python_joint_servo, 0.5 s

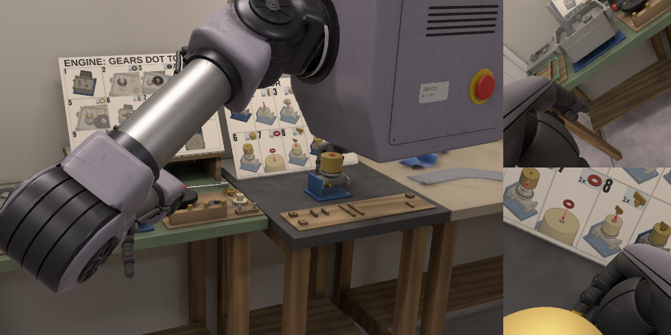R joints 42 15 42 29 -49 -5, 683 -385 22, 4 25 -97, 99 -15 0, 0, tips 15 40 124, 21 54 126, 5 56 126, -11 40 61, -27 37 55. L joints -49 56 142 4 -55 53, 292 342 117, 0 0 -100, -100 0 0, 96, tips 15 12 123, 26 -105 124, 5 -106 125, -16 -106 122, -40 -102 103. Torso joints 713. Base. Camera -613 607 597, 82 -48 -32, -50 -87 2
right.servo_j([0.737, 0.259, 0.725, 0.504, -0.854, -0.088])
right.gripper.move(0.000)
right.move_thumb(0.015, 0.040, 0.124)
right.move_index(0.021, 0.054, 0.126)
right.move_middle(0.005, 0.056, 0.126)
right.move_ring(-0.011, 0.040, 0.061)
right.move_little(-0.027, 0.037, 0.055)
left.servo_j([-0.863, 0.969, 2.487, 0.063, -0.952, 0.932])
left.gripper.move(0.096)
left.move_thumb(0.015, 0.012, 0.123)
left.move_index(0.026, -0.105, 0.124)
left.move_middle(0.005, -0.106, 0.125)
left.move_ring(-0.016, -0.106, 0.122)
left.move_little(-0.040, -0.102, 0.103)
torso.move(0.713)
base.move(0.000, 0.000, 0.000)

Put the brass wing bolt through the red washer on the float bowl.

right.servo_j([0.717, 0.264, 0.806, 0.488, -0.907, -0.051])
right.gripper.move(0.001)
right.move_thumb(0.017, 0.054, 0.119)
right.move_index(0.020, 0.045, 0.123)
right.move_middle(0.005, 0.047, 0.122)
right.move_ring(-0.011, 0.041, 0.058)
right.move_little(-0.027, 0.038, 0.053)
left.servo_j([-0.862, 0.969, 2.487, 0.063, -0.953, 0.931])
